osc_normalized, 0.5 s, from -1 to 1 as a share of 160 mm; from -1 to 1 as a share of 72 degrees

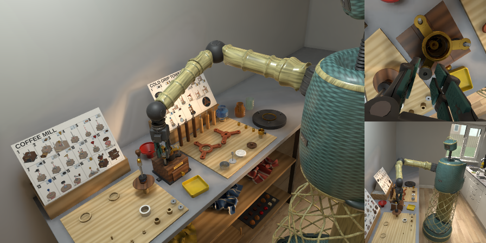R 763 -219 170, 1 -1 -100, -98 17 -1, 31. Base. Camera 585 813 968, 6 -85 -52, -99 0 -11

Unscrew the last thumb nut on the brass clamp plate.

[0.003, 0.002, 0.000, -0.001, 0.000, -0.002, 0.65, 0.000, 0.000, 0.000]
